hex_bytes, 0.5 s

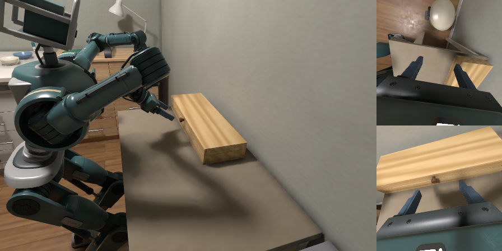R -67 437 849, 75 62 25, 32 0 -95, 94. L -197 386 1128, 17 98 5, 94 -17 30, 77. Base. Camera 1354, 3 51 86, 100 -5 0

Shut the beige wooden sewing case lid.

83D9416847F5755812009800800800800800800000800800800
